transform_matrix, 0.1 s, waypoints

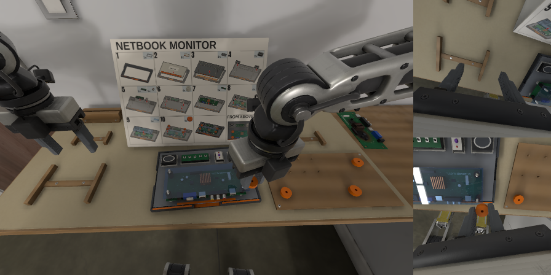R 295 -80 943, 0 -1 -100, 39 -92 1, 24. L 339 326 964, 0 0 -100, 15 -99 0, 70. Base. Head 4 47. Camera 120 5 1256, 68 4 -73, 7 -100 0
right matrix: 0.920 0.391 0.001 0.295 0.391 -0.920 -0.006 -0.080 -0.002 0.005 -1.000 0.943; gripper: 0.024
left matrix: 0.989 0.148 0.000 0.339 0.148 -0.989 0.003 0.326 0.001 -0.003 -1.000 0.964; gripper: 0.070
base: 0.000 0.000 0.000
head: 0.066 0.821

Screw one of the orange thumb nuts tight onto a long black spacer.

right matrix: 0.563 0.827 -0.001 0.288 0.827 -0.563 -0.001 0.020 -0.001 0.000 -1.000 0.953; gripper: 0.014
left matrix: 0.989 0.149 0.004 0.338 0.149 -0.989 0.002 0.325 0.004 -0.002 -1.000 0.964
head: 0.061 0.821
